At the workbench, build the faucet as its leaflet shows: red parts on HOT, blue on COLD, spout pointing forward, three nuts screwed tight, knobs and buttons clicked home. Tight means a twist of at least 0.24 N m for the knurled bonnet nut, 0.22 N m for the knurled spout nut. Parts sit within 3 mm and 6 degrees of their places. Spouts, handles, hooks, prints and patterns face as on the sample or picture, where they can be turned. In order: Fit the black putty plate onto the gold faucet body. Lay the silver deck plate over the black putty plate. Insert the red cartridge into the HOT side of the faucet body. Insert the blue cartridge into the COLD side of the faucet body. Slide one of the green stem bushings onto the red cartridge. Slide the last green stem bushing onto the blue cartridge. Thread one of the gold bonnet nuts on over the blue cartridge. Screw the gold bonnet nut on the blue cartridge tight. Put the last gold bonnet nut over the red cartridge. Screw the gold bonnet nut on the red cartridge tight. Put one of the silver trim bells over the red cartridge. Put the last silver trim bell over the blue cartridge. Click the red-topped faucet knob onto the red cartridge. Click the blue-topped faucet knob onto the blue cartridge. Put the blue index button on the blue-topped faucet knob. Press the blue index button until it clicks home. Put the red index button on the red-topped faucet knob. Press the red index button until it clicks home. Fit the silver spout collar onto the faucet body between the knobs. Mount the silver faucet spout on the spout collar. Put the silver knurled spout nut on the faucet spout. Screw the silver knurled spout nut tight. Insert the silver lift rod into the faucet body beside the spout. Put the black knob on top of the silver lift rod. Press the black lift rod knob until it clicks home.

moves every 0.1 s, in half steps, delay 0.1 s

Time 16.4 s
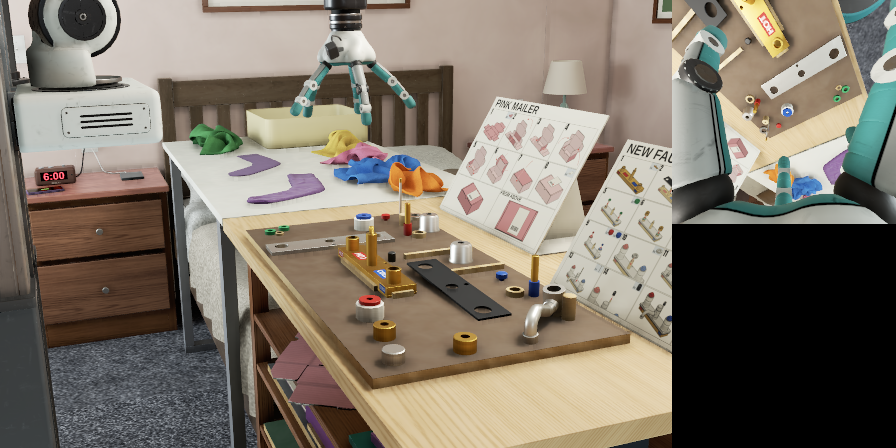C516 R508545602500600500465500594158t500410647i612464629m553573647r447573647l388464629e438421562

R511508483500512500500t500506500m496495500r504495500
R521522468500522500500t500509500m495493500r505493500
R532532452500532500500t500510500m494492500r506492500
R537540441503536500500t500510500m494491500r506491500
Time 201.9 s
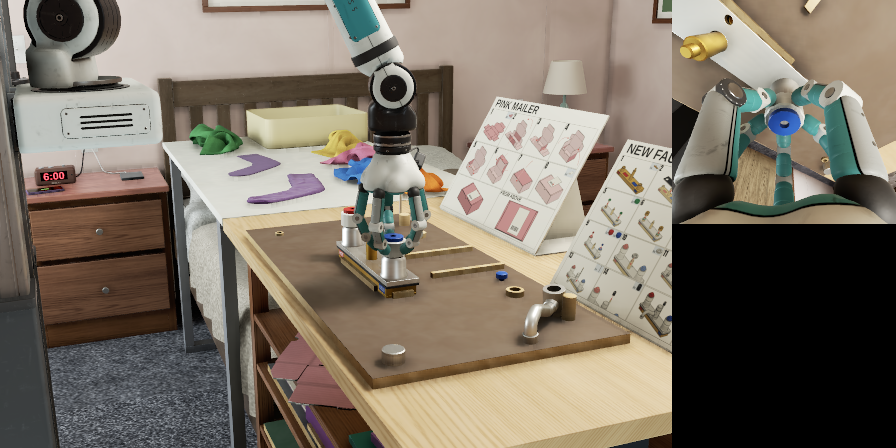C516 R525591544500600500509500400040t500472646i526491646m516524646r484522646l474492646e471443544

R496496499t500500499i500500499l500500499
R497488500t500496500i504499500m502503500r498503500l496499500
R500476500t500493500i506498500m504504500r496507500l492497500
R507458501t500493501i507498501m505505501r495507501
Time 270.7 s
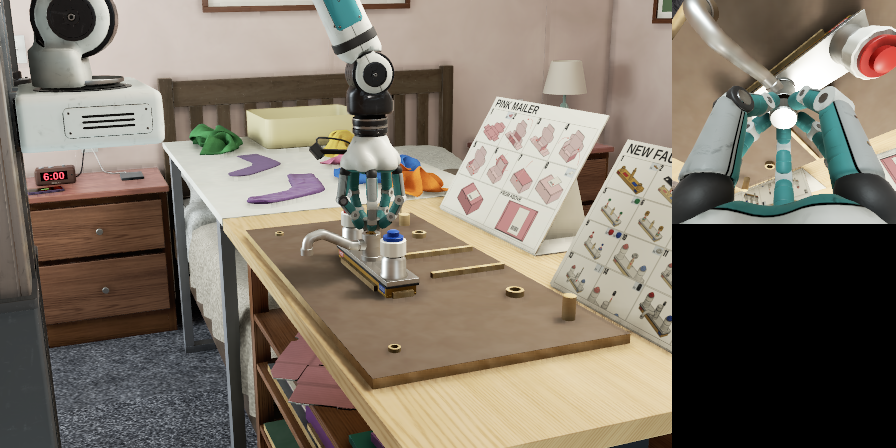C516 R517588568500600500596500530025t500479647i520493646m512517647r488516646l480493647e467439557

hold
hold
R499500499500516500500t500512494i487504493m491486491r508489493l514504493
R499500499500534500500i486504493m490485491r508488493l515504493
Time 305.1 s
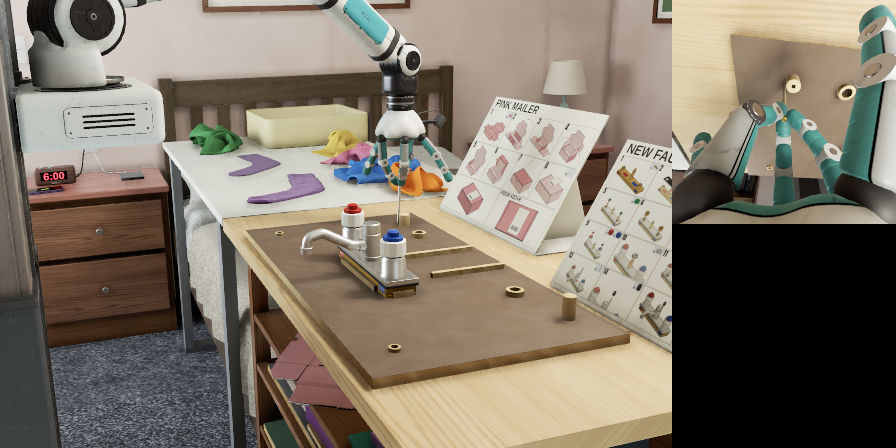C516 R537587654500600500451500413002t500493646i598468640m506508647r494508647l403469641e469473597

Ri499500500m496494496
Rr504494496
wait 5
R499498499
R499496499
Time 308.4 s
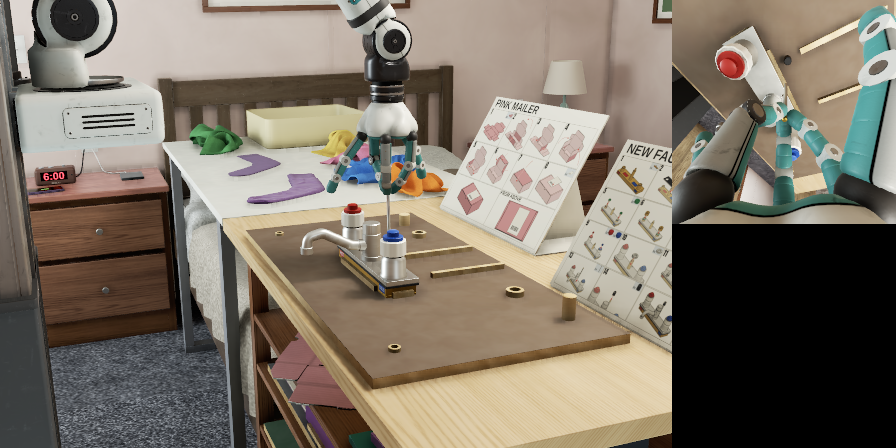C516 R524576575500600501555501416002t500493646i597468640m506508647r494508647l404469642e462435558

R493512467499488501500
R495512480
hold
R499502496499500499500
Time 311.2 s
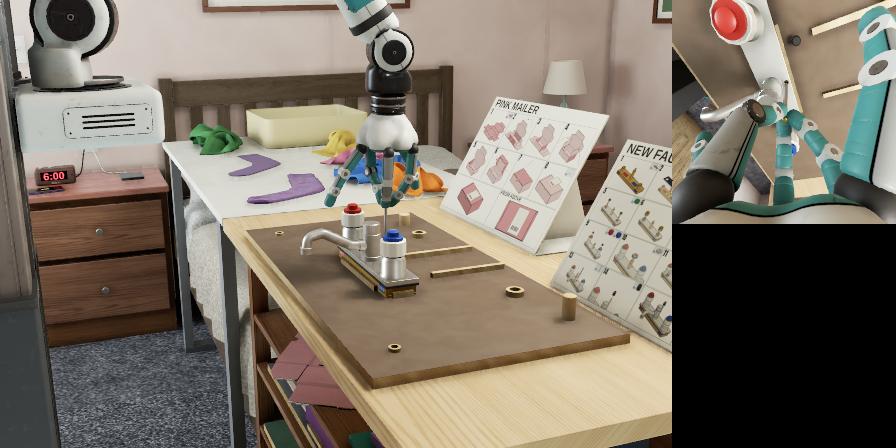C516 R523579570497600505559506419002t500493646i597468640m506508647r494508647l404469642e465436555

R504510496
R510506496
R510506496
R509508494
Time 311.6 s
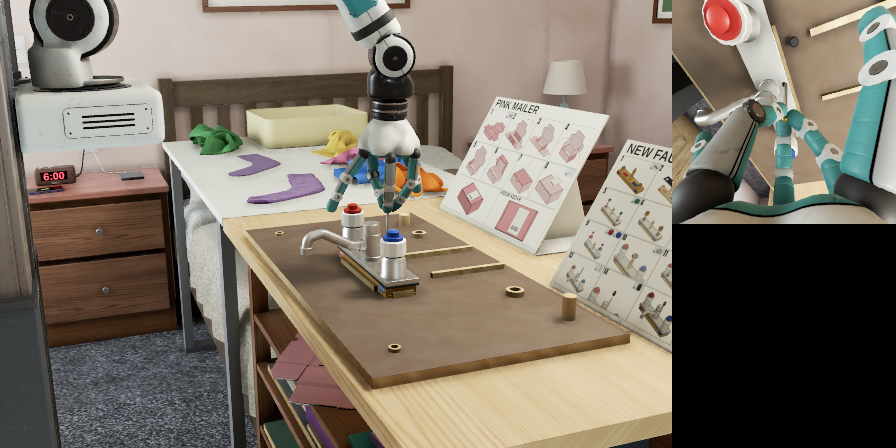C516 R525581570497600506559506420002t500493646i597468640m506508647r494508647l404469642e466438555

R504510496
R503514497
R499516499
hold
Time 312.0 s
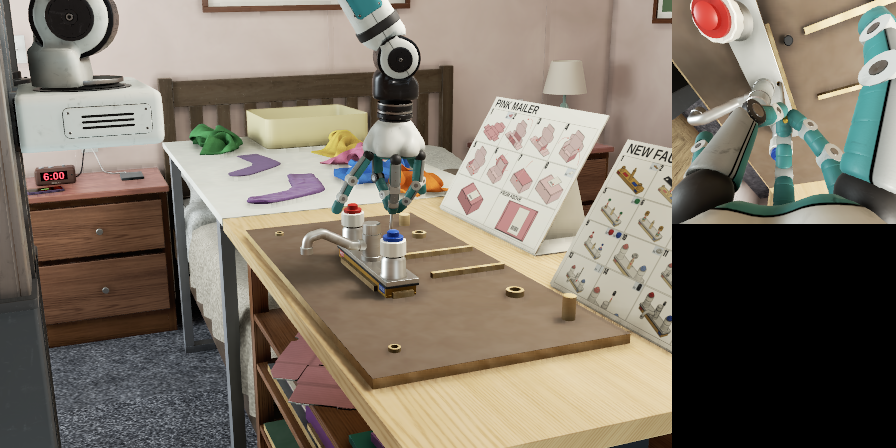C516 R527582569498600506559506419001t500493646i597468640m506508647r494507647l404469642e468439555

hold
R496512499
Rr502497498
hold
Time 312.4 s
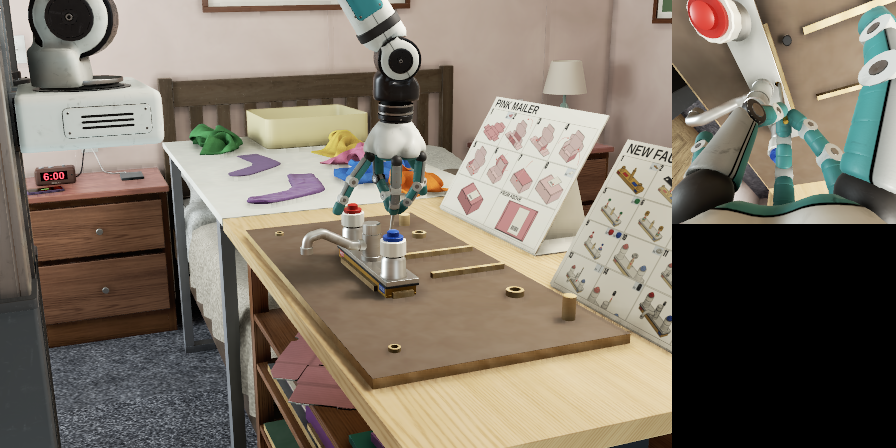C516 R527582569498600506559506419001t500493646i597468640m506507647r494507647l404469642e468439555

R494506497t500505498m497497498
R493500499t500504498
R489496500
R486494503
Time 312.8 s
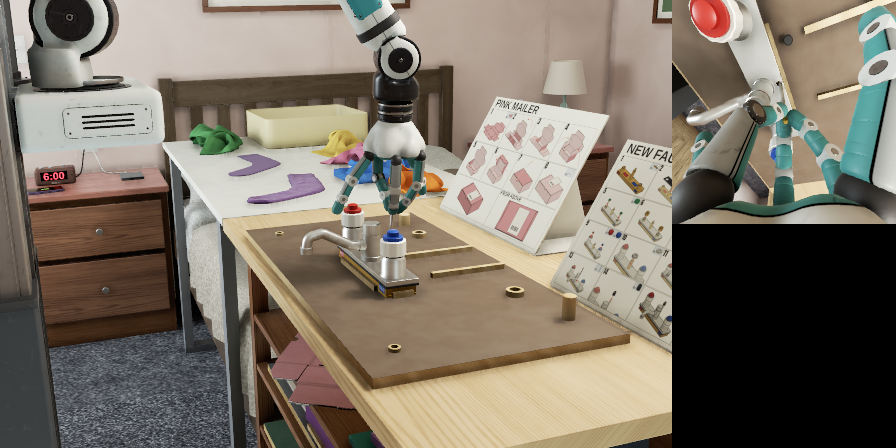C516 R526581569497600506559506420003t500493646i597468640m506508647r494508647l404469642e467438555

R484492501
R484492501
R490488501
R494488500
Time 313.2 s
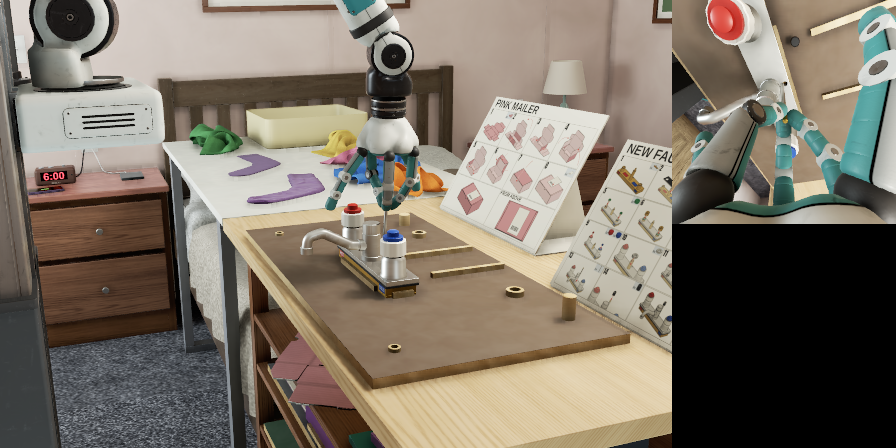C516 R523579570497600506559506419003t500493646i597468640m506508647r494508647l404469642e464436555

R497492497
hold
hold
hold
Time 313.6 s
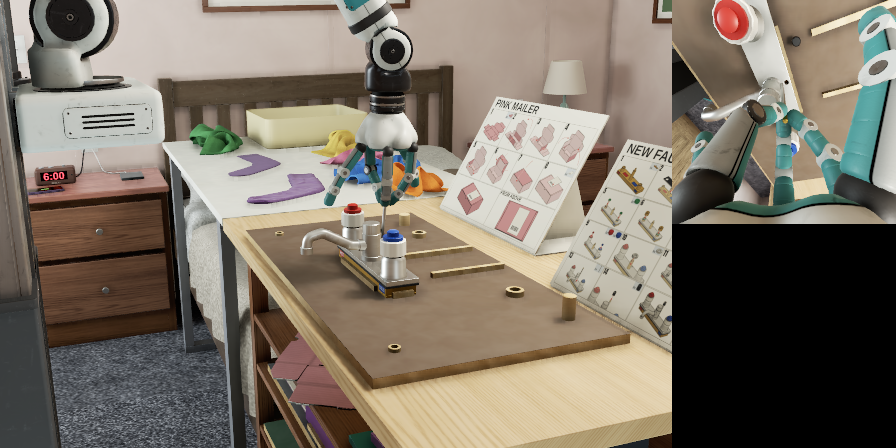C516 R523578570497600506559506419003t500493646i597468640m506508647r494508647l404469642e464435555

R497506500499500496500
R499510501497500491500
R499512501496500490500
R499510501496500490500
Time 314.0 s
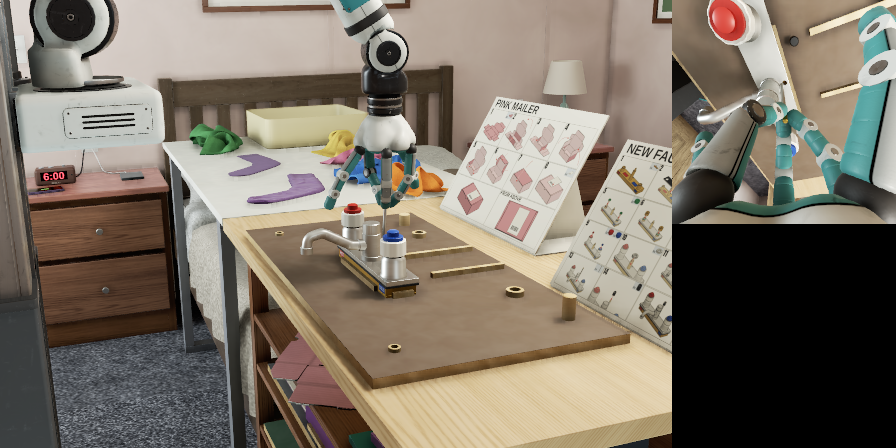C516 R523579570502600504559502419003t500493646i597468640m506508647r494508647l404469642e463435556

R497508500
R499502499499500496500
hold
R499500499500500500500
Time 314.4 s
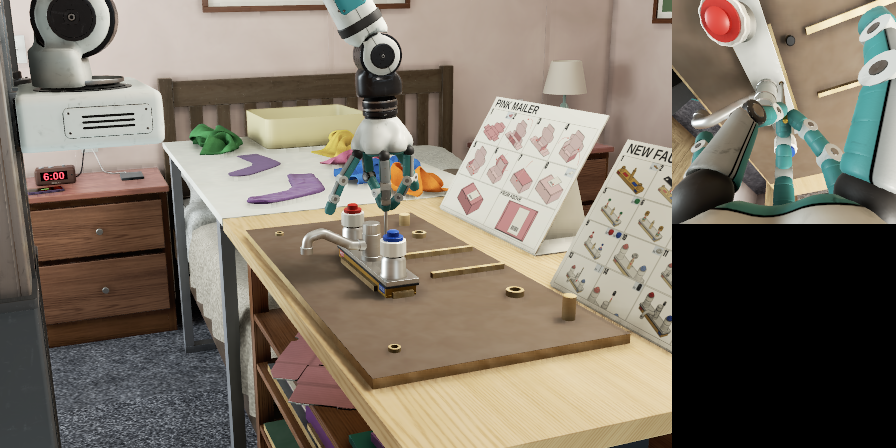C516 R523580571505600502559499419003t500493646i597468640m506508647r494508647l404469642e463435556

hold
hold
R497506497
R496510499499500499500
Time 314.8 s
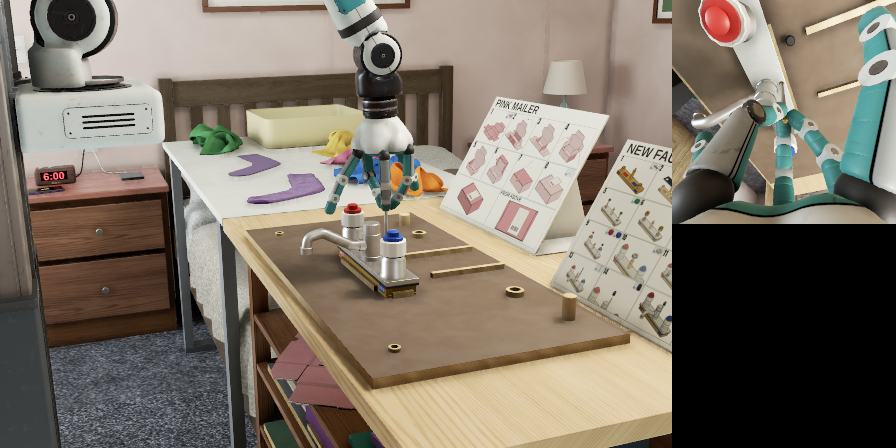C516 R523580570505600502559499419003t500493646i597468640m506508647r494508647l404469642e463435556

R500512497
R506510497
R510508496
R510508496
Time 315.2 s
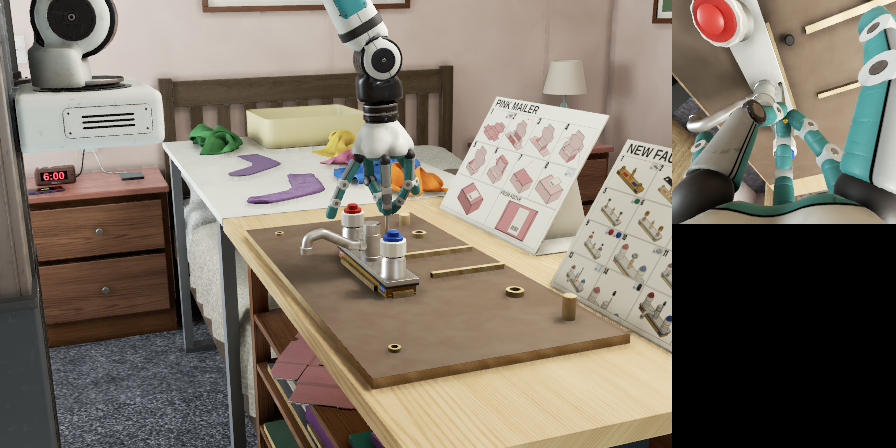C516 R524582570505600502559498419003t500493646i597468640m506508647r494508647l404469642e465437557

R509508494
R507510496
R503510497
R500510497
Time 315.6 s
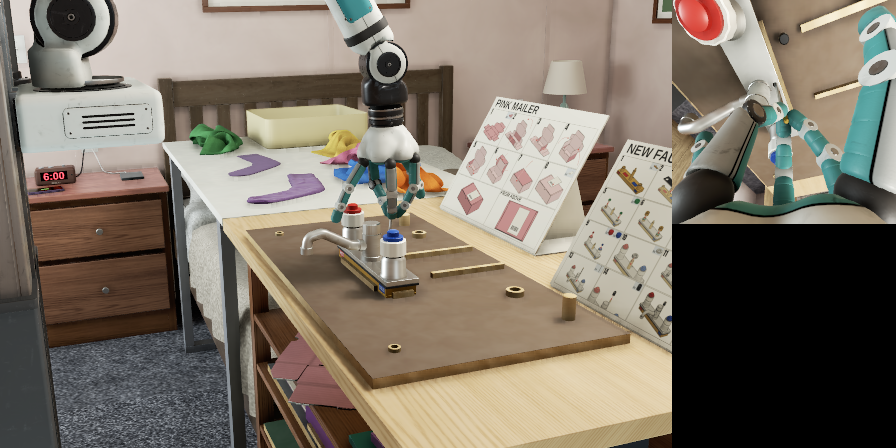C516 R526584570505600502559498419003t500493646i597468640m506508647r494508647l404469642e466438557

R499508499
hold
hold
hold
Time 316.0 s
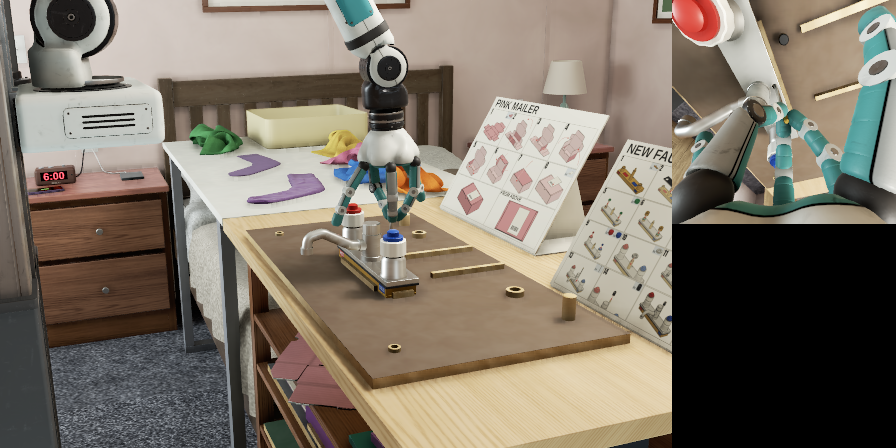C516 R526585570505600502559498419003t500493646i597468640m506508647r494508647l404469642e467439557

R494502500
R489502500
R486504500
R486504500
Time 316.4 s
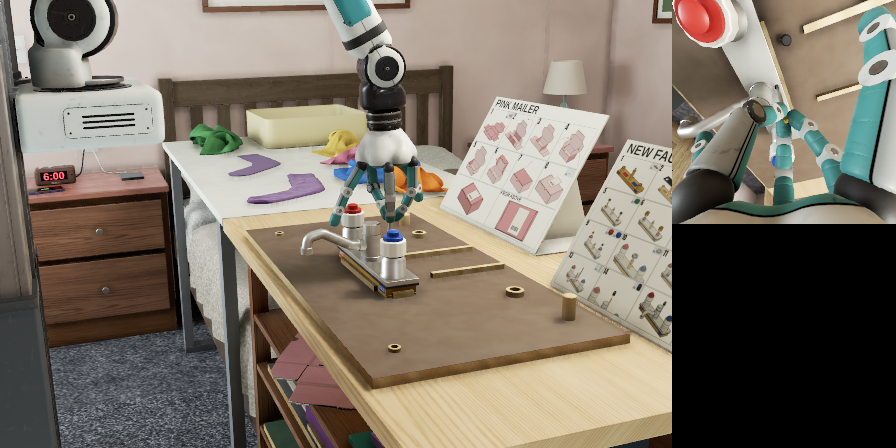C516 R524585570506600502559498419003t500493646i597468640m506508647r494508647l404469642e466438557

R489508500
R493510501
hold
hold
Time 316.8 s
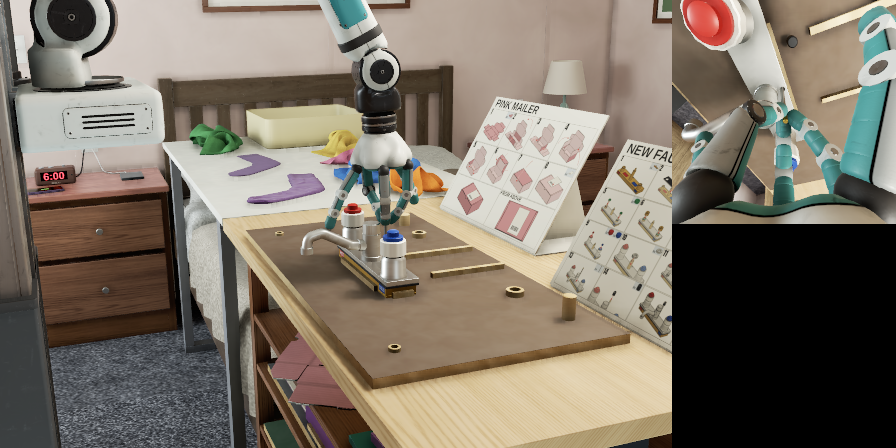C516 R523587571505600501559498419003t500493646i597468640m506508647r494508647l404469642e467439557

hold
Rt500502499m498498499r501498499
Rt500499500m500499500r500499500
Rm500501500r500501500
Rm501501500r500501500
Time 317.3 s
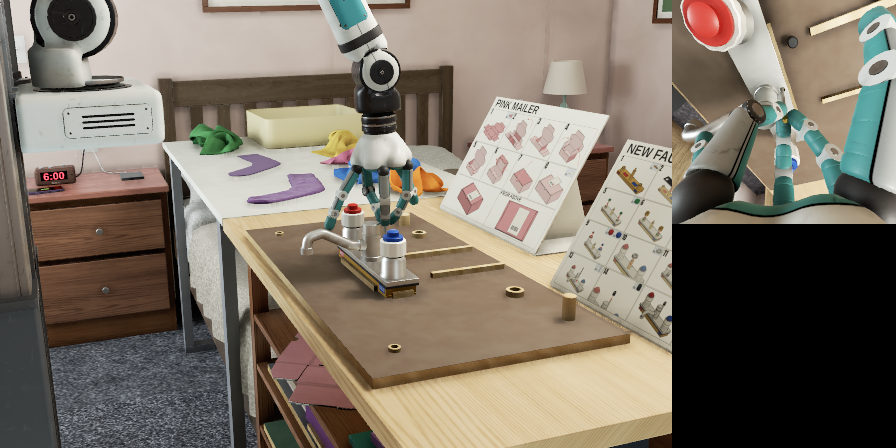C516 R523587571505600502559498419005t500491647i597468640m507509647r493509647l404469642e467439557

Rt500499500r499501500
Rm501501500r499501500
Rt500495500i501500499m503504500r497504500l499500499
Rt500491500i507498496m504506499r496506499l492497494
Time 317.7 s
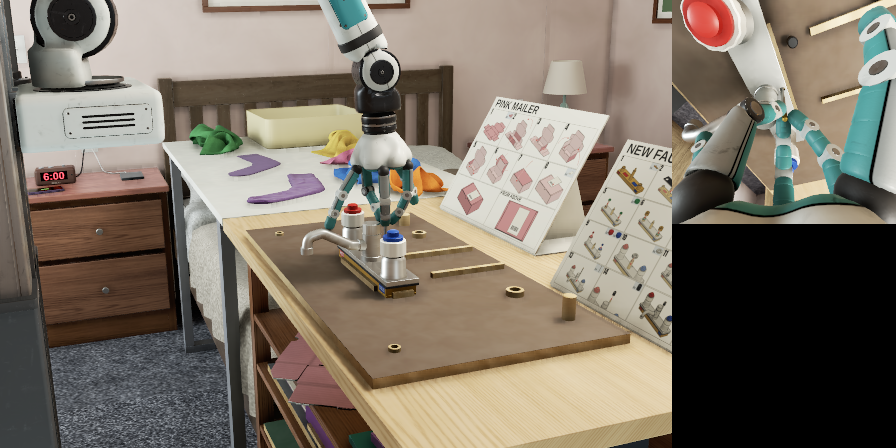C516 R523587571505600502559498419008t500490647i597468640m508510647r492510647l404469642e467439557

Rt500490500i511497493m504506499r496507499l488496491
Ri509497494r497505500l487496491
Ri507498495l490497493
Ri506498495l494498495
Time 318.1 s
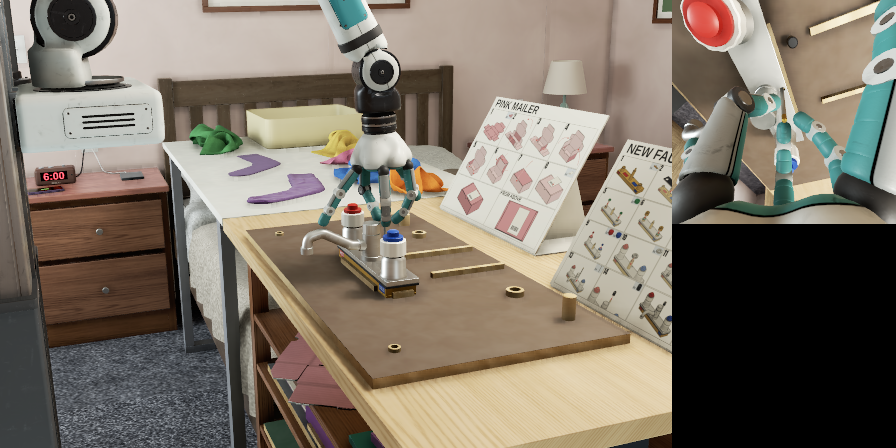C516 R523587571505600502559498419024t500480647i608465633m512516646r488516647l390464632e467439557

R499496499
R499486499
R499466501
R501444507500498503500i501500499
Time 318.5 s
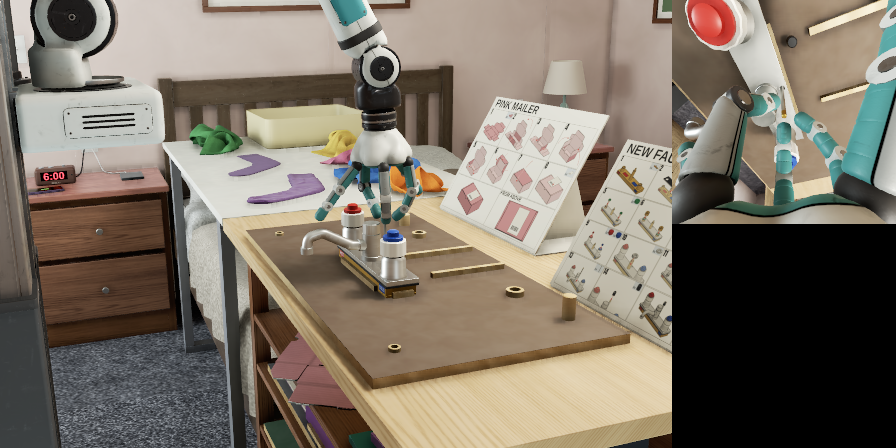C516 R523583571505600502559498419025t500480647i612464630m512516646r488517647l388464630e465437557

R507434527
R515442555500498503500
R516482565499498504500
R514542554499496504500
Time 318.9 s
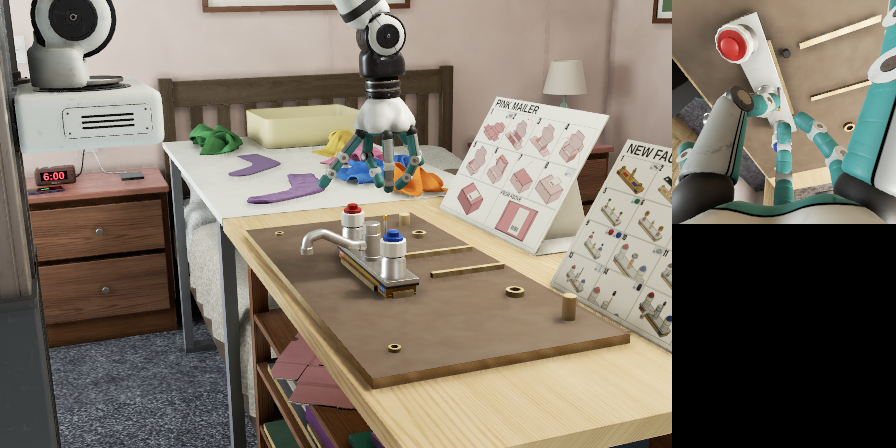C516 R525572581503600501561499420025t500480647i613464629m512516646r488517647l388464629e460434560

R510586535
R506600517500496503500
R501596507
R499588501501498501500
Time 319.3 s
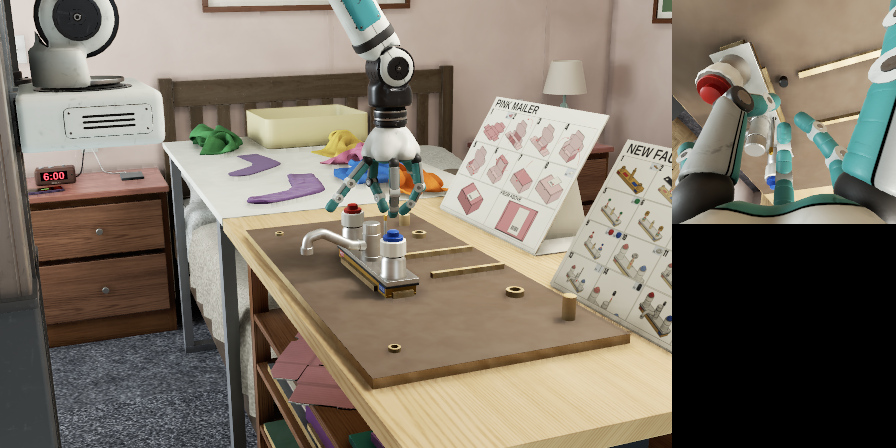C516 R527592586500600500563500422025t500480647i613464629m512516646r488517647l388464629e471447566

R497570500500498500500
R499548499
R499526499
hold
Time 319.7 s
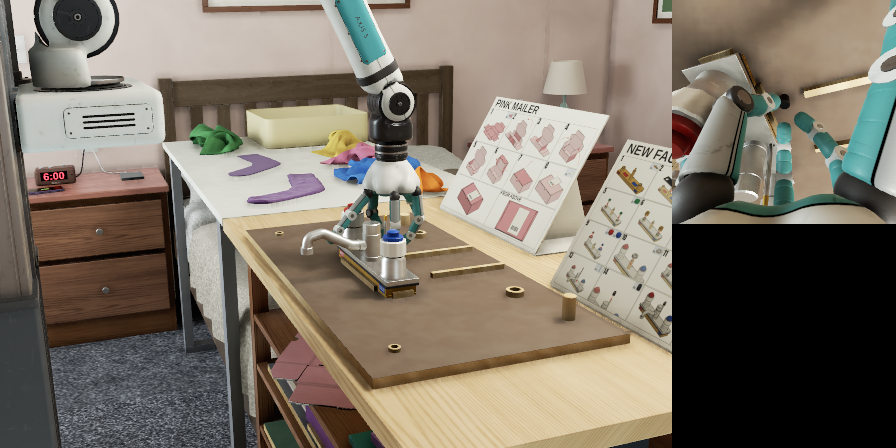C516 R527603586500600500563500423025t500480647i613464629m512516646r488517647l388464629e476454568

hold
hold
hold
R500512497501500501500
R500522497
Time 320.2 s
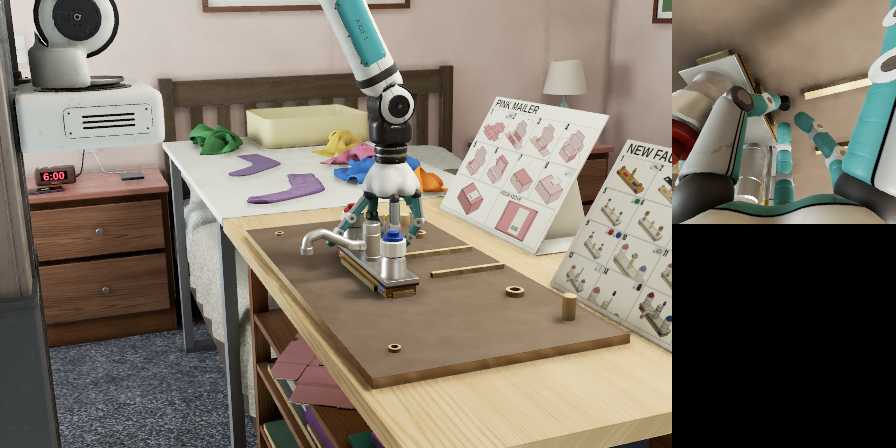C516 R527603586500600500563500423025t500480647i613464629m512516646r488517647l387464629e477455568

R500526497
R499524499
R499516499
hold
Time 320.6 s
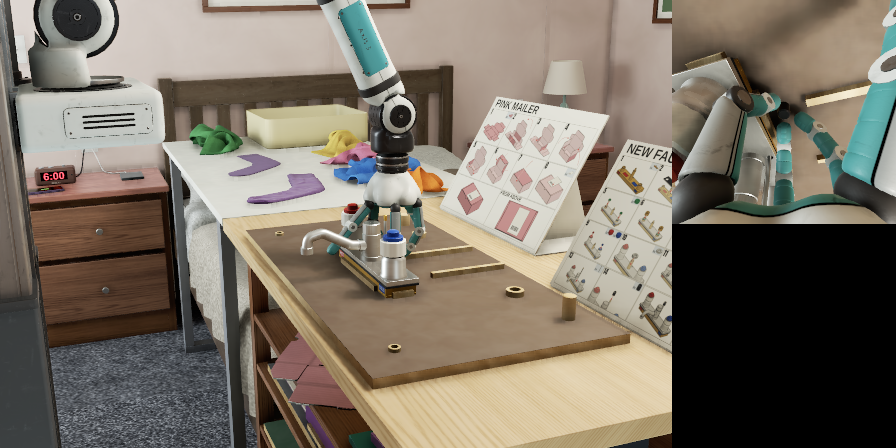C516 R527608586499600500563501423025t500480647i613464629m512516646r488517647l388464629e479458569

hold
hold
Rt500504500m498498500r502497500
R499500496t500505500m497497500r503496500
Rt500505500m497496500r503495500
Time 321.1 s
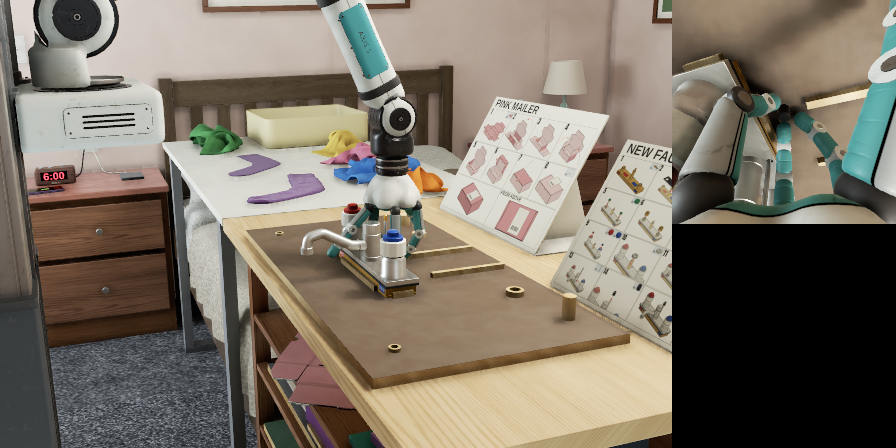C516 R527608586500600500563501423020t500483647i613464629m511515647r489515647l387464629e479458569

Rt500505500m497496500r504495500
Rt500505500m497496500r504495500
Rt500505500m497496500r504495499
Rt500502499m499499499r502498498
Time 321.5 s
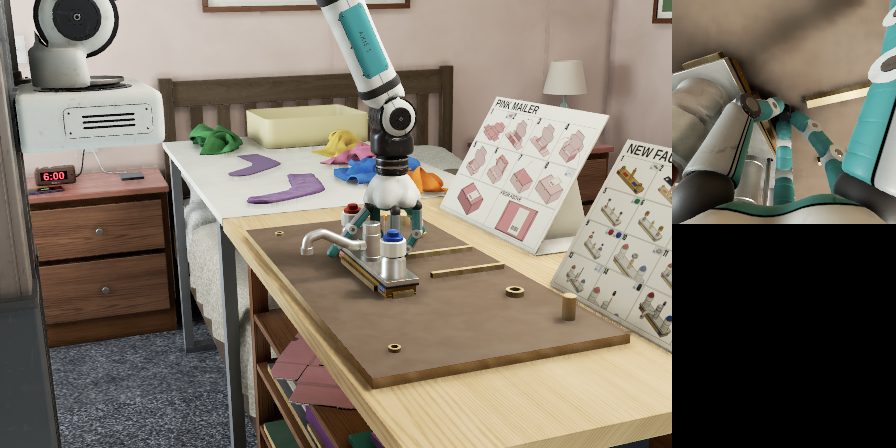C516 R527608586500600500563501423012t500487648i613464629m508512647r492511648l388464629e479458569

Rt500505496i497501503m497496497r503496496l503501502
R499496499i495501504l505502505
R499486499t500505497i494502505m498497498l506502505
R499466499500502500500i494502505r502496498l506502505
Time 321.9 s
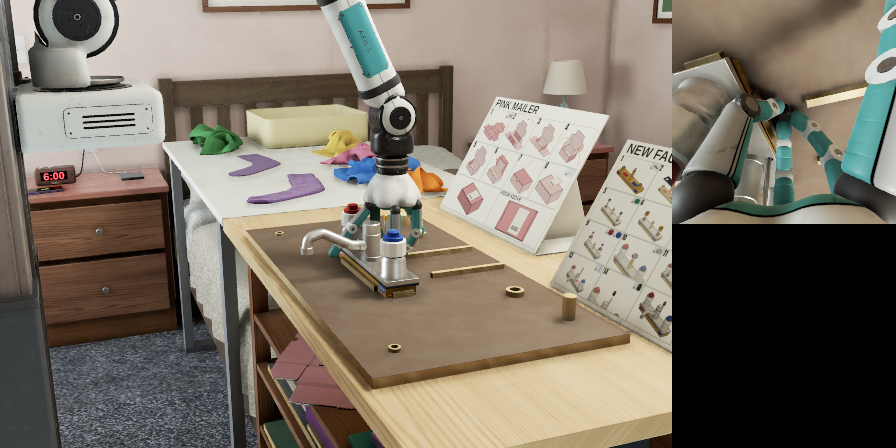C516 R527606586499600500563501423011t500487646i608465633m508511647r492511647l392465634e478457569

R499444499500504500500i495502504l504501503
R499422496500504500500i495502504l501500500
R499406496500506500500i494502504
R499398493500506500500
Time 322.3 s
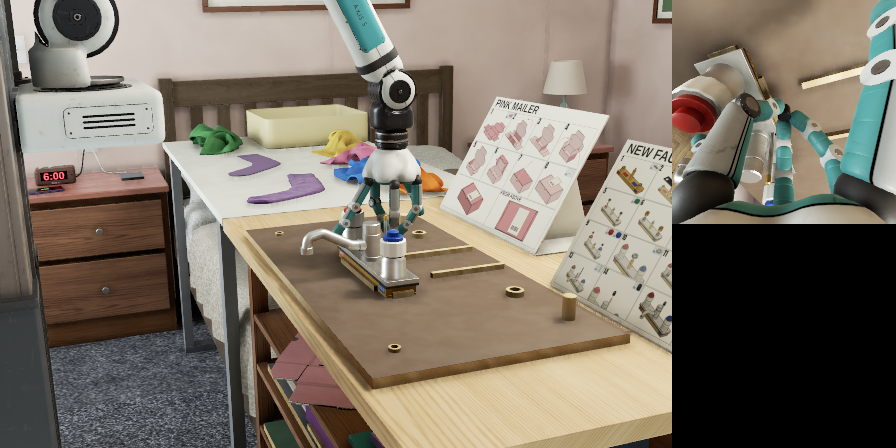C516 R527591586500600500561500421011t500487647i603467637m508511647r492511647l399467639e471446566

R499394490500506500500i495501503r503497498
R493414476500508500500
R486452455500508500500
R485494439500506500500
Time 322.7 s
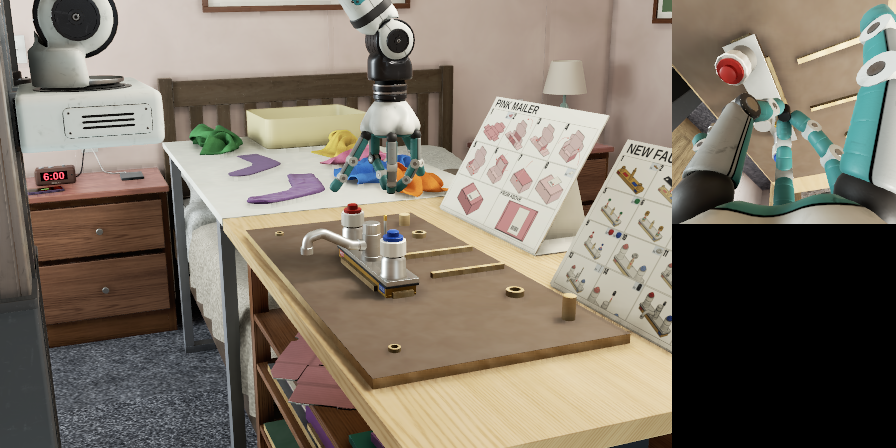C516 R526573581500600500556500417011t500487646i598468640m509511647r492511647l400467640e461435561

R485526436499504501500
R486538449499504501500
R490534470
R494520486
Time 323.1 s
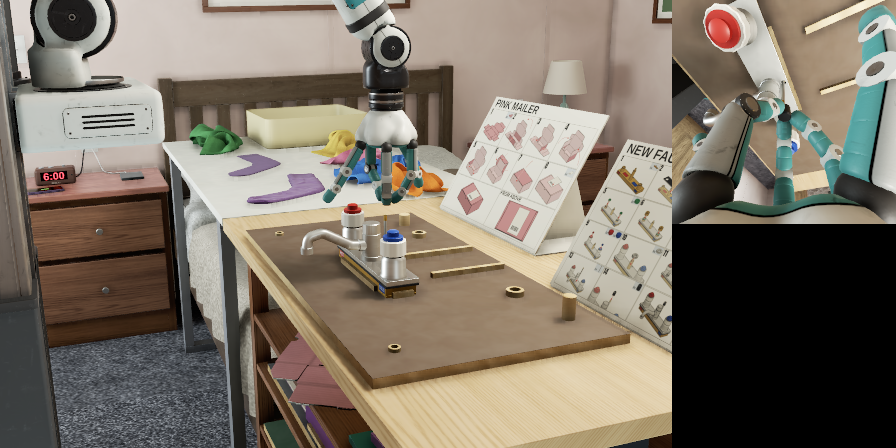C516 R523579571500600500554500416011t500487646i598468640m509511647r492511647l400467640e464436557

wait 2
R499502499
Rt500504498m497497498l496499497
R499504499t500507496i498501501m495495496r503494497
R497508500t500508495i496502503m495494495r504493496l498499499
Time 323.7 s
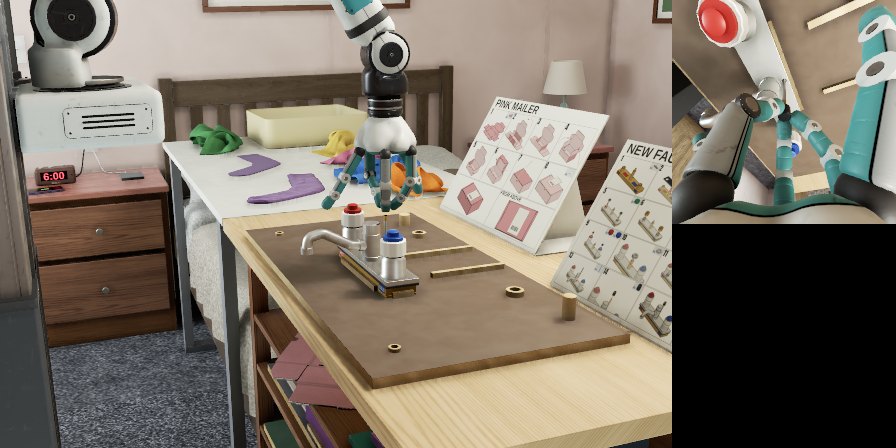C516 R523580570500600500554500416011t500487646i598468640m508511647r492511647l400468640e464436557

R497512500i495502503l499500499
R499516499t500508496i495502503r505494496
R499512499i495502503l501500501
Rm496494497l504501503
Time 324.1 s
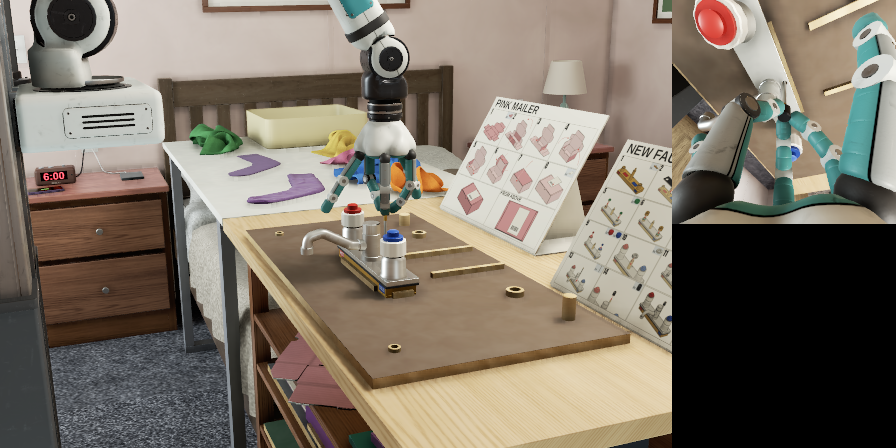C516 R523583570500600500554500416010t500487646i593470643m508511646r492510647l399468639e466438557

R497502497
Ri498500501l502501501
R499502499l499500499
Rt500506497m497496497r503495497
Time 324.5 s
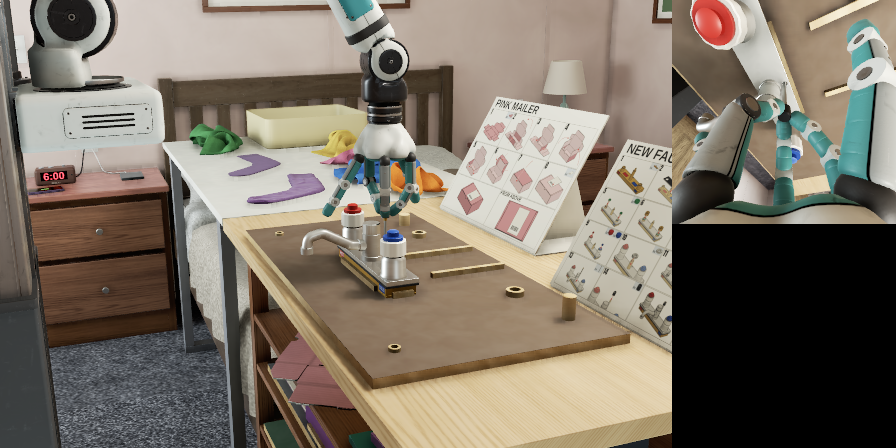C516 R523583570500600500554500416010t500487646i590471645m508511646r492511647l403469642e466438557

Rt500502499i501500500m499499499r501499499l498499498
Rt500499500m500501500r500501500l497499498
Rm500501500r500501500l497499498
Rt500499500m501501500r499501500
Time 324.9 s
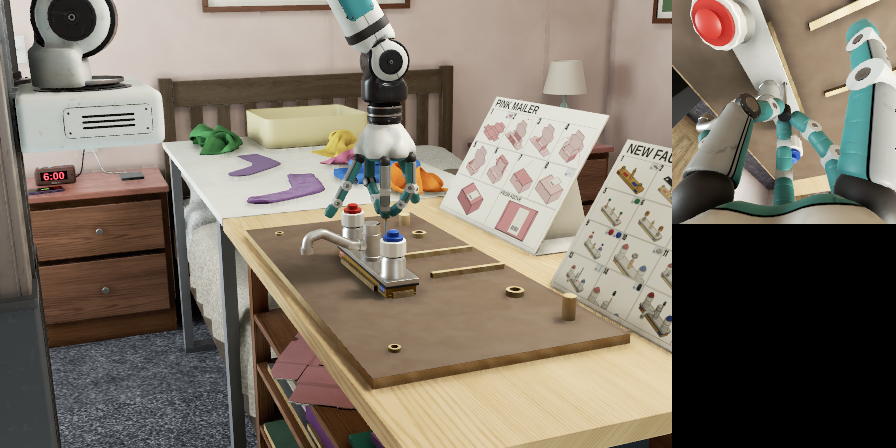C516 R523583570500600500554500416013t500486647i591471645m509512646r492512647l406469644e466438557

Rt500499500
Rt500497500m502503500r498503500
Rt500493500i508497495m504505500r496506500l491497494
Ri515495490l493497495
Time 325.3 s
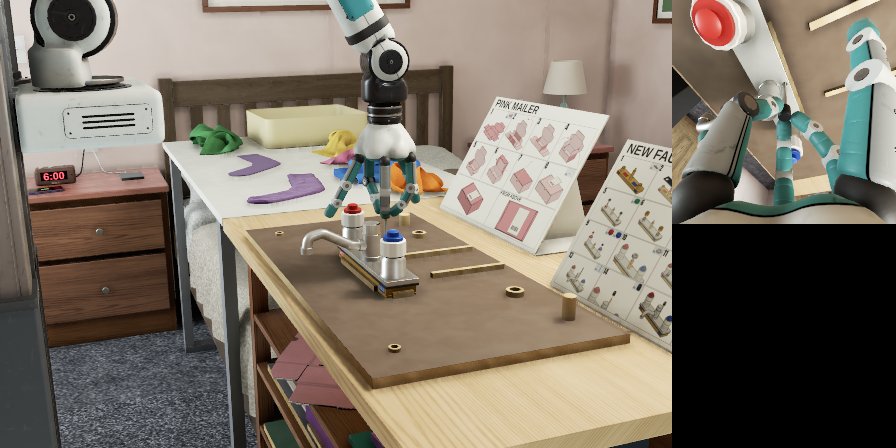C516 R523583570500600500554500416019t500483647i592470644m510515646r490514647l404469643e466438557

Ri516495490l488496491
Rt500498500i512496491l493498494
Ri509497492l493498495
R499498499i506498494l490497491
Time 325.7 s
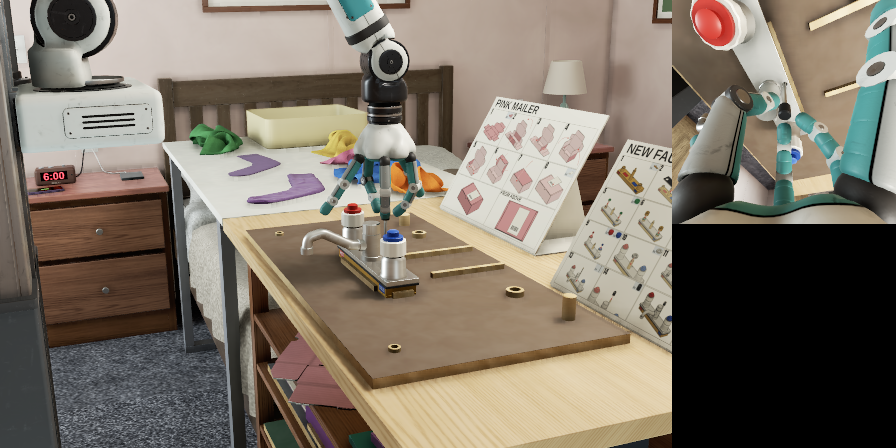C516 R523583570500600500554500416028t500478647i608465633m513518646r487518647l397466637e466438557

R499490499
R499478499i503499498
R499462499i501500500l495498495
R497452497i501500500l497499498
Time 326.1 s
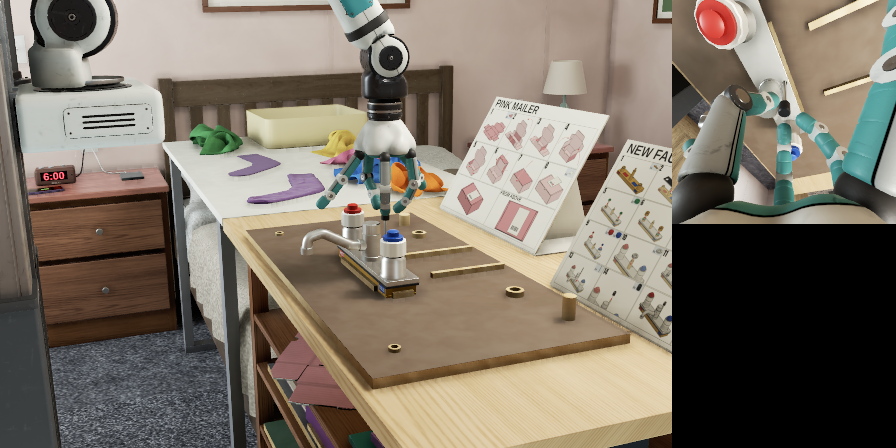C516 R523580570500600500554500416028t500478647i613463629m513518646r487518647l391465633e463435557

R500464497
R500482497l496499497
hold
hold
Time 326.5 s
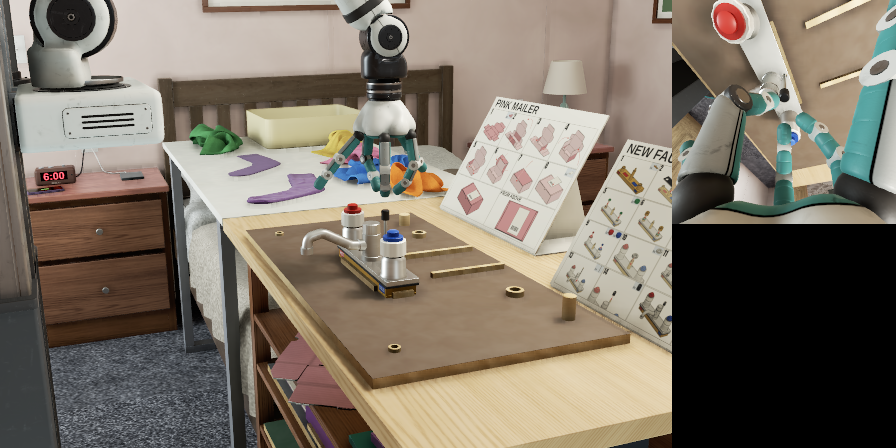C516 R523573570500600500554500416028t500478647i612464630m513518646r487518647l387463629e460432556

hold
hold
Rt500495502i499500501m503503502r497503502l501500501
Rt500478506i492502506m513518506r487517505l508502506
Rt500456505i483505512m527537505r473537505l517506512
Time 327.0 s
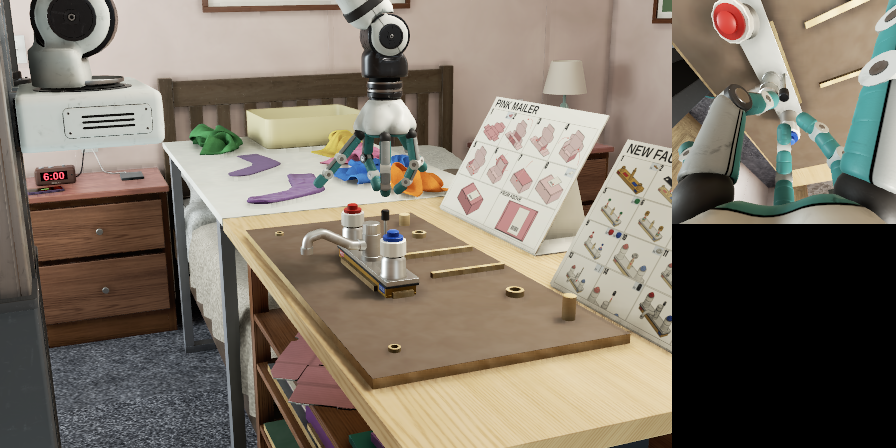C516 R523573570500600500554500416040t500472649i610464632m516522649r484522649l390464632e460432556

Rt500444499i477507514m534548499r466548499l523508514
Rt500453495i481506511m529540495r471540495l519506511
Rt500473494i488504506r483524493
Rt500489497m507510496
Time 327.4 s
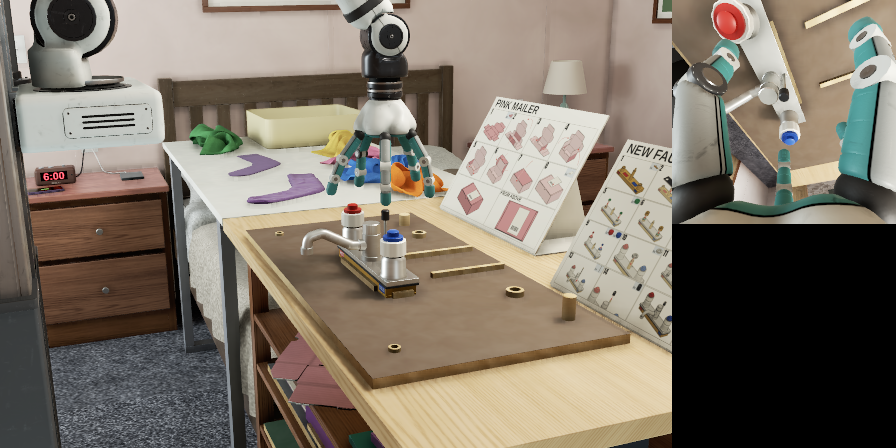C516 R523573570500600500554500416157t500413648i588471646m551570649r450569649l412471646e460433556

Rt500497498
hold
Rt500507500i497501501m499499500r501498500l503501500
Rt500511500i494502500m497495500r503495500l506502500
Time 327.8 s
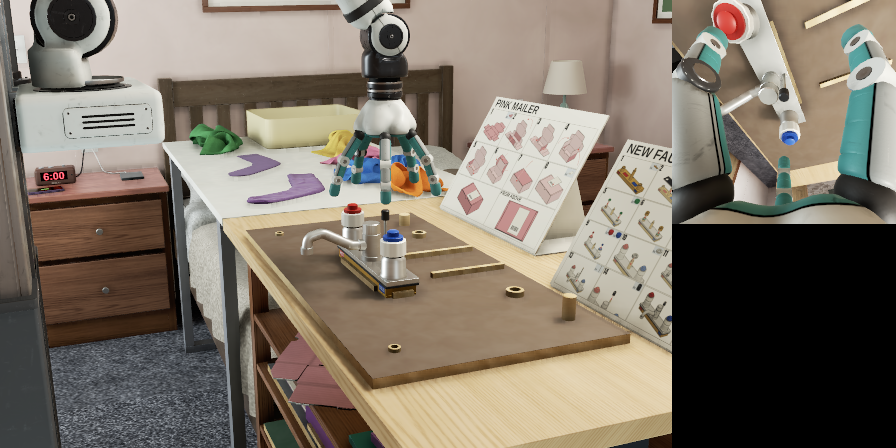C516 R523573570500600500554500416158t500412647i586472646m552572647r448572647l415472647e460433556

Rt500512500i491503500m495493500r505493500l508503500
Rt500509500i490504500m494492500r506492500l509503500
Rt500506500i490503500m494492500r506491500l510503500
Rt500504500i490503500m494492500r506491500l510503500
